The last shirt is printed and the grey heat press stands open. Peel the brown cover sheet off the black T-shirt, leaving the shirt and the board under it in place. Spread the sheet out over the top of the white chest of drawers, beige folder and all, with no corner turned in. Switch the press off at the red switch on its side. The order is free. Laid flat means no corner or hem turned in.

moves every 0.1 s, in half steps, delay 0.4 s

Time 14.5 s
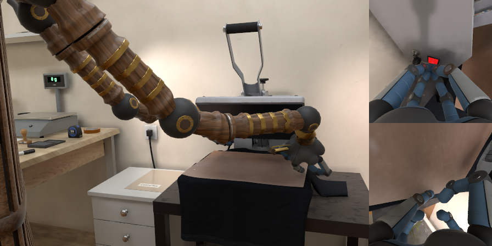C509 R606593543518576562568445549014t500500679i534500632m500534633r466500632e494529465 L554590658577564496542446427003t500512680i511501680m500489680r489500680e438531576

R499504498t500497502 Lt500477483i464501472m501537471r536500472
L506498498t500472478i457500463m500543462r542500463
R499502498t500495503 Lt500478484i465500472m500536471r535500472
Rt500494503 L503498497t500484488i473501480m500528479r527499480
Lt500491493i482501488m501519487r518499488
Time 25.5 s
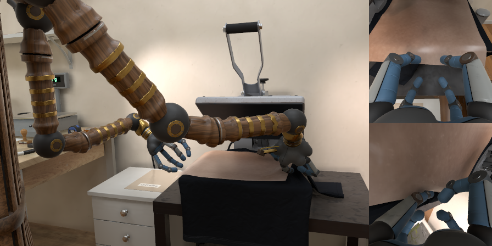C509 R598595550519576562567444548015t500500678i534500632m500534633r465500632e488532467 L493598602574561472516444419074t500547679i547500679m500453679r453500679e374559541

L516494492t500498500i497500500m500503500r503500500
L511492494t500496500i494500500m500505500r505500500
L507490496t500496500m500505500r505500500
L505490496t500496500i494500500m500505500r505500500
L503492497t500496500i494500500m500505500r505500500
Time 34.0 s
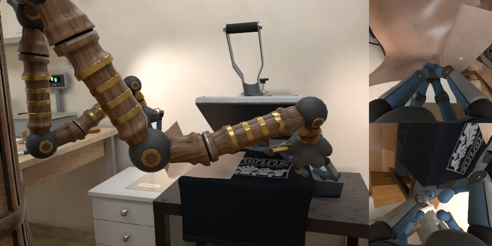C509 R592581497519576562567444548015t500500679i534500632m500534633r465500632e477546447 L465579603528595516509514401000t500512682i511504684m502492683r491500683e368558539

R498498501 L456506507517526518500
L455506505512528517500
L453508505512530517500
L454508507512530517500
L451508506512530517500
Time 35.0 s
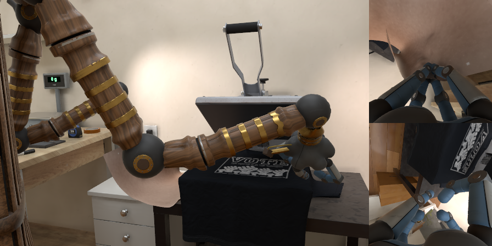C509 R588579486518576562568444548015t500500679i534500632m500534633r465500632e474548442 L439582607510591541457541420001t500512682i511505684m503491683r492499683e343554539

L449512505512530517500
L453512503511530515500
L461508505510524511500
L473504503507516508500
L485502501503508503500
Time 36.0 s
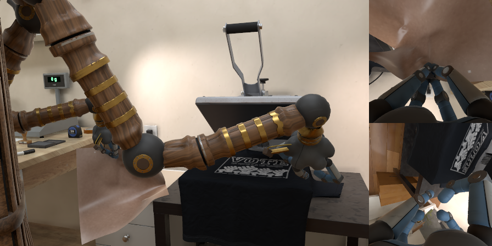C509 R588579487518576562567444548015t500500679i534500632m500534633r465500632e474548442 L418587610510585552419537455001t500512682i511505684m503492683r492499683e311537546

R497498497
hold
hold
hold
hold
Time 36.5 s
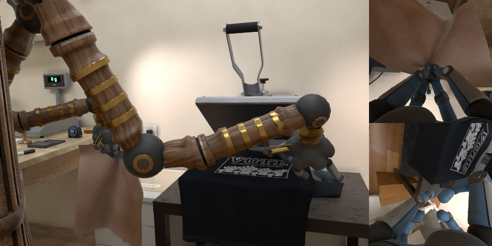C509 R588579487518576562567444549015t500500679i534500632m500534633r465500632e474548442 L418587610510585551419537455001t500512682i511505684m503492683r492499683e311537546

hold
hold
hold
hold
hold
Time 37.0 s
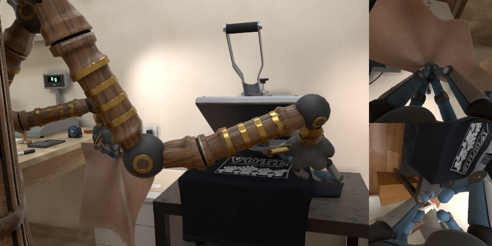C509 R588579486518576562567444548015t500500679i534500632m500534633r465500632e474548442 L418587610510585551419537455001t500512682i511505684m503492683r492499683e311537546

hold
hold
hold
hold
hold
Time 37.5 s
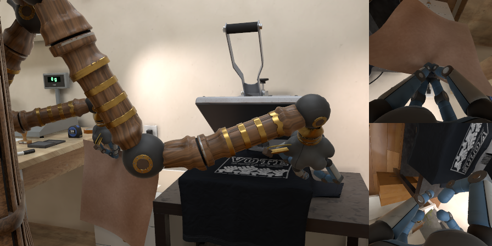C509 R588579486518576562567444548015t500500679i534500632m500534633r465500632e474548442 L418587610510585552419537455001t500512682i511505684m503492683r492499683e311537546

hold
hold
hold
hold
hold
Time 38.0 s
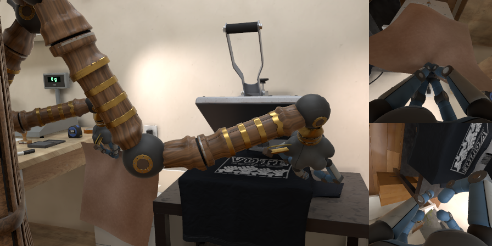C509 R588579486518576562567444548015t500500679i534500632m500534633r465500632e474548442 L418587610510585552419537455001t500512682i511505684m504492683r492499683e311537546

hold
hold
hold
hold
hold
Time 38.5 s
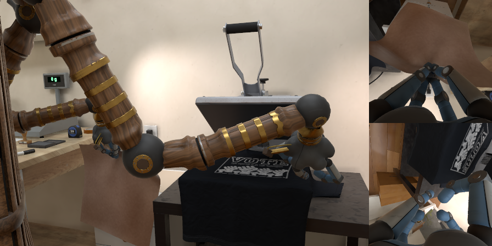C509 R588579486518576562567444548015t500500679i534500632m500534633r465500632e474548442 L418587610511585552419537455001t500512682i511505684m504492683r493499682e311537546

hold
hold
hold
hold
hold
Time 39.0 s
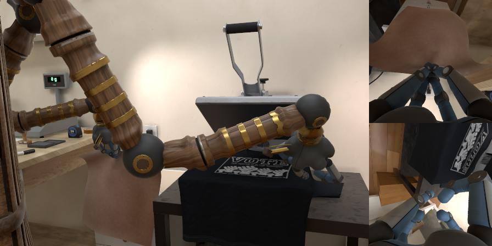C509 R588579486518576562567444548015t500500679i534500632m500534633r465500632e474548442 L418587610510585552419537455001t500512682i511505684m504492683r493499682e311537546

hold
hold
hold
hold
hold
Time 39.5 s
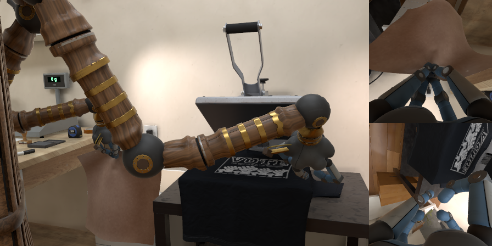C509 R588579486518576562567444548015t500500679i534500632m500534633r465500632e474548442 L418587610510585552419537455001t500512682i511505684m504492683r493499682e311537546

hold
hold
hold
hold
hold
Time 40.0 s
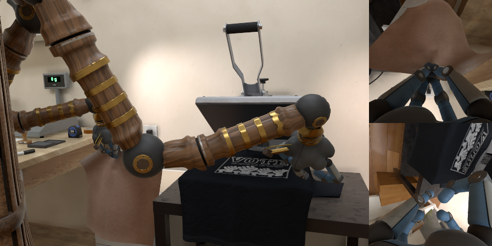C509 R588579486518576562567444548015t500500679i534500632m500534633r465500632e474548442 L418587610510585552419537455001t500512682i511505684m504492683r493499682e311537546

hold
hold
hold
hold
hold
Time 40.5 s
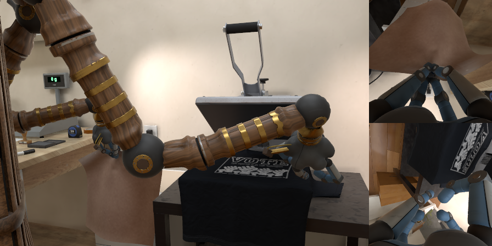C509 R588579486518576562567444548015t500500679i534500632m500534633r465500632e474548442 L418587610510585552419537455001t500512682i511505684m504492683r493499682e311537546

hold
hold
hold
hold
hold
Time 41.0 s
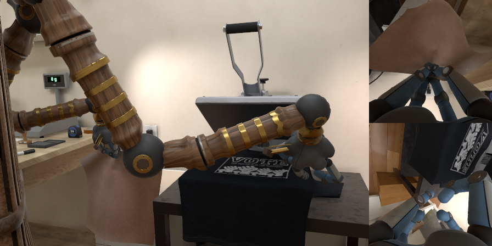C509 R588579486518576562567444548015t500500679i534500632m500534633r465500632e474548442 L418587610510585552419537455001t500512682i511505684m504492683r493499682e311537546

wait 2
L505508513500502500500
L511518532500504500500e515508518
L517530551498506501500
L522538564498508501500
L524540572498510501500
L526538571498510501500
L524538572499508498500
L524536572499508498500e541518526
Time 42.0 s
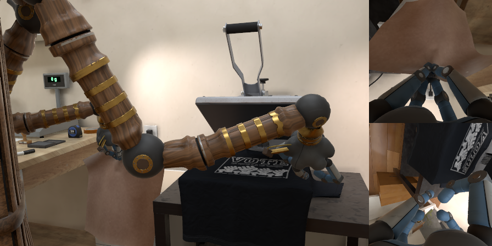C509 R588579486518576562568444548015t500500679i534500632m500534633r465500632e474548442 L422592619512586550417536458001t500512682i511505684m504492683r493498682e314539549

L525534574500508500500e546518531
L527532573500508500500
L527530573
L525526574500502500500
L527524573e572522520
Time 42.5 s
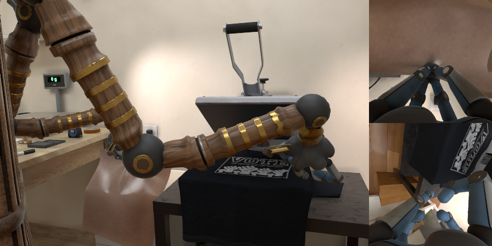C509 R588579486518576562567444548015t500500679i534500632m500534633r465500632e474548442 L429603639515587547414535464001t500512682i511505684m504492683r493498682e325544555

L526522571e571518522
L524518564502500499500e569516517
L519514555500500500500e570516508
L517514549e560510514
L516514547e535496535
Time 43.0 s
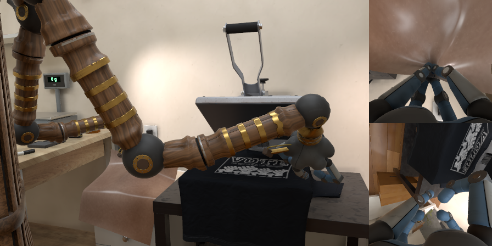C509 R588579486519576562567444549015t500500679i534500632m500534633r465500632e473548442 L436612659516588545412534466001t500512682i511505684m504492683r493498682e342550561

L516514547e507482565
L517514551502500499500e492468589
L521514562500500500500e499458604
L526514571e516458598
L526512565
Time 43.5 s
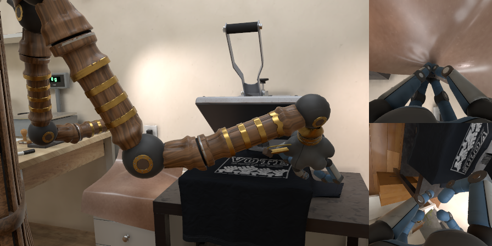C509 R588579486518576562567444549015t500500679i534500632m500534633r465500632e473548442 L442617674516588544412533465001t500512682i511505684m504492683r493498682e357553567

R499498498 L521510556
L517508551
L517510551
L519510550
L518510547
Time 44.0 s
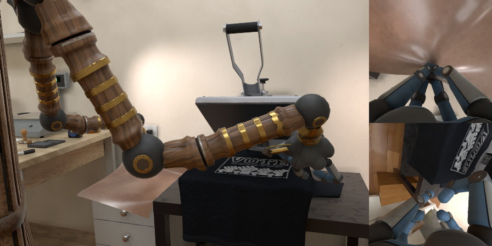C509 R588579487519576562568444549015t500500679i534500632m500534633r465500632e473548442 L448622691515589543412532465001t500512682i511505684m504491683r493498682e359543591

L515506537
L508504525
L504500511
hold
hold
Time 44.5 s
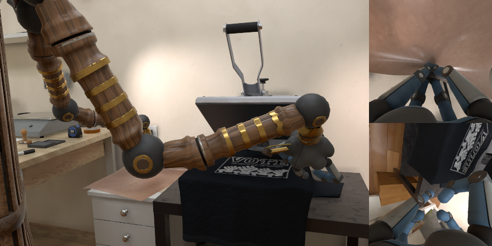C509 R588578487519576562567444549015t500500679i534500632m500534633r465500632e473548442 L453627705515589544412532465001t500512682i511505684m504492683r493498682e368535605

L499496496
hold
hold
hold
hold
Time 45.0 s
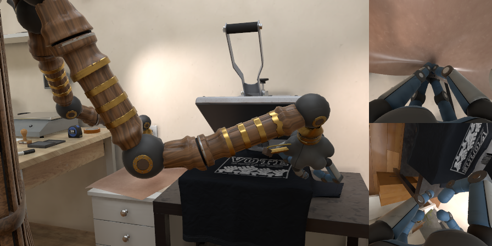C509 R588578486518576562567444549015t500500679i534500632m500534633r465500632e473548442 L454627708516589544412533465001t500512682i511505684m504492683r493498682e371533608

R480500509499498498500
R455500522499496498500
R430500536501494496500
R412500547501492496500
R404502554501490496500
R404502554501488496500
R405502551502490495500
R406502553502490495500
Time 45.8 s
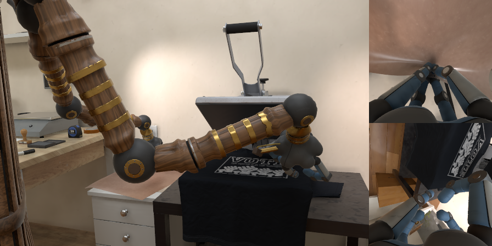C509 R579579491518576562565443551015t500500679i534500632m500534633r465500632e466551441 L454627708516589544412533465001t500512682i511505684m504492683r493498682e371533608

R404502552501490496500
R404502554501490496500
R404502554501490496500
R405502551501488496500
R405502551501488496500
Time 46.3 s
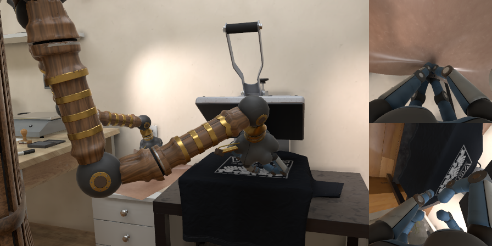C509 R553579506517576563557440556015t500500679i534500632m500534633r465500632e446557435 L454627708516589544412533465001t500512682i511505684m504492683r493498682e371533608

R404502554503490497500
R404502554502490495500
R407504555501490496500
R408508559501490496500
R411510560501490496500
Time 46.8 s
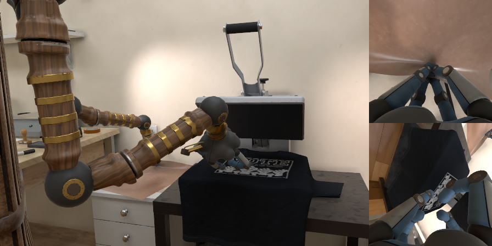C509 R527580522514575564549438562015t500500679i534500632m500534633r465500632e431559427 L454627708516589544412533465001t500512682i511505684m504492683r493498682e371533608

R413516561501490496500
R416520564501488496500
R419524568501488496500
R422526569501488496500
R425530570500488494500
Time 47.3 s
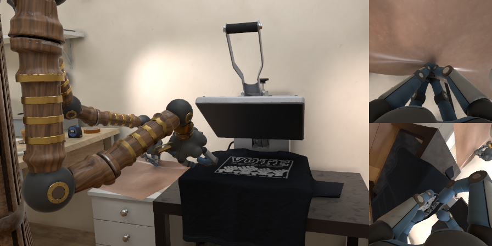C509 R502582538512575565540436565015t500500679i534500632m500534633r465500632e422559421 L454627708516589544412533465001t500512682i511505684m504492683r493498682e371533608

R428532573500488494500
R430536573499490496500
R432538574499490496500
R432538574501488496500
R432536574501488496500
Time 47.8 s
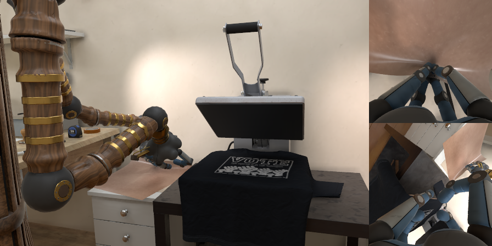C509 R480589557509575566530435570015t500500679i534500632m500534633r465500632e422559422 L454627708516588544412533465001t500512682i511505684m504492683r493498682e371533608

R434536573498488494500
R432536574498488494500
R432536574501490496500
R434538573501490496500
R432538574499488496500
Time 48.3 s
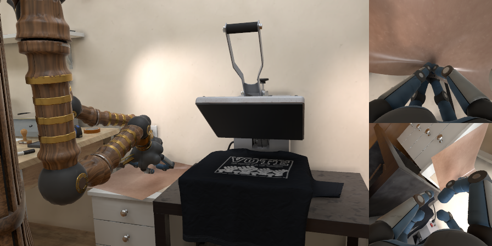C509 R460600578505575566519435573015t500500679i534500632m500534633r465500632e428559432 L454627708516589544412533465001t500512682i511505684m504492683r493498682e371533608

R432536574499488496500
R434538573498488494500e509478583
R440542571500488494500
R447542560
R459540548500498500500
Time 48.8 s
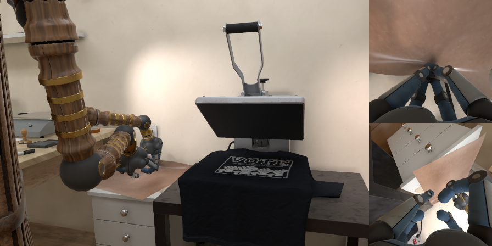C509 R442611599502576565508435576015t500500679i534500632m500534633r465500632e434557449 L454627708516588544412533465001t500512682i511505684m504492683r493498682e371533608

R467542541
R475544538
R480540528
R487534519
R496528508
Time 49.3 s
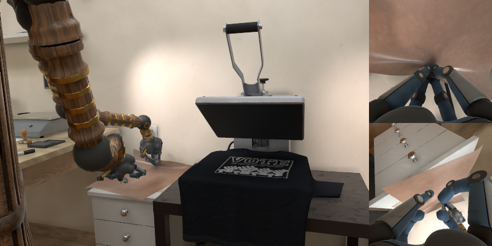C509 R426623618500577564500436577015t500500679i534500632m500534633r465500632e435550469 L454627708516589544412533465001t500512682i511505684m504492683r493498682e371533608

R500522500
R501518497
R501512497
R506506494
R511502490 L497498497
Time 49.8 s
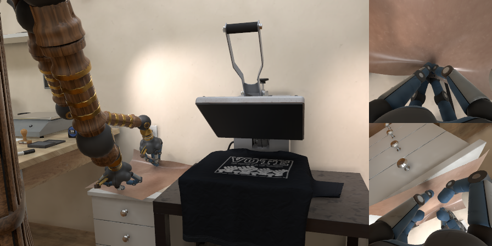C509 R421634625500577564500436577015t500500679i534500632m500534633r465500632e434545482 L454627708516589544412533465001t500512682i511505684m504492683r493498682e371533608

R518500485 L496496495
R523500482t500497501 L497496492
R527500480t500496502 L497496492
R528500482 L496498495
R528500482t500496502 L494498496
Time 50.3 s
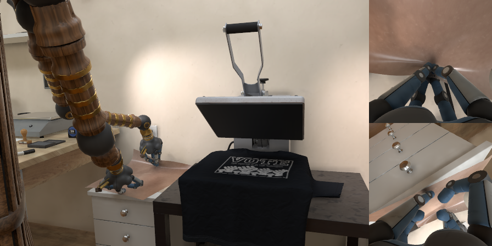C509 R422637624500576564500436576012t500502678i534500632m500534633r465500632e434544482 L454627708516588544412533465001t500512682i511505684m504492683r493498682e371533607

R528500484t500495502 L496498495
R530500483 L496496493
R529500486t500495503
R531500485t500497502 L497496492
R529500486t500496502 L497498492
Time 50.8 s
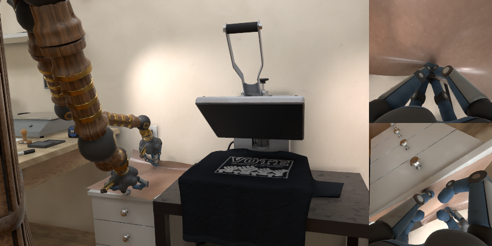C509 R429637620500576565500435576013t500502678i534500632m500534633r465500632e436547476 L453627706516588544412533465001t500512682i511505684m504491683r493498682e370534607

R523502488t500495503
R516500492 L497498497
R509500495
Rt500494503
hold
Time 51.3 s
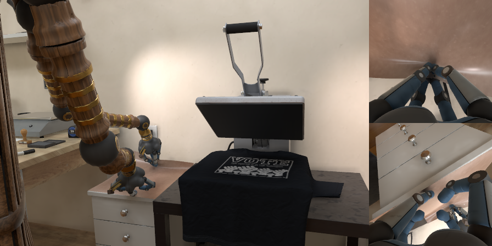C509 R437637617500576565500435576014t500501678i534500632m500534633r465500632e439549472 L453627705516588544412533465001t500512682i511505684m504491683r493498682e369535605

hold
Rt500493504
L499496496
hold
L499496496
Rt500492504
